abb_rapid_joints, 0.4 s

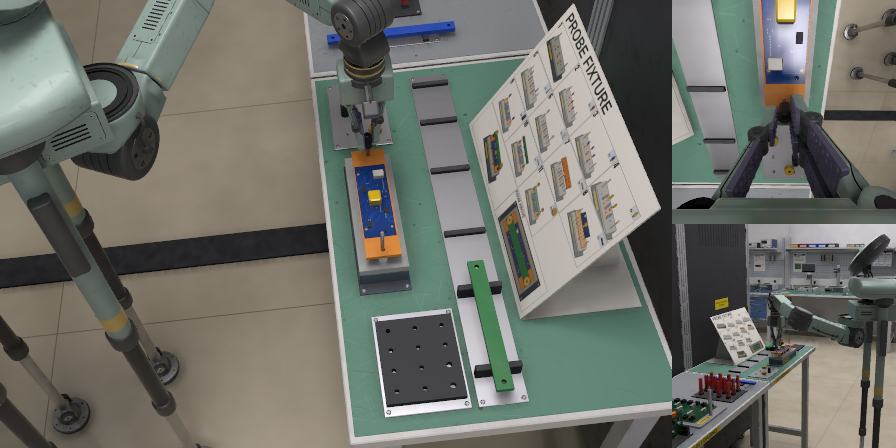R joints -43 109 73 115 65 96 35, 610 -138 928, 0 0 -100, -93 37 0, 13. Torso joints 572. Camera 201 -952 1918, 23 55 -81, 89 -45 -6
MoveAbsJ [-42.6,109.3,73.0,114.9,65.2,96.1,34.9], vmax, fine, tool0;
g_MoveTo 13.1;
Set_torso [571.9];

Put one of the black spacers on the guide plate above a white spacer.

MoveAbsJ [-42.8,107.8,75.1,116.7,67.3,94.3,34.4], vmax, fine, tool0;
g_MoveTo 0.1;
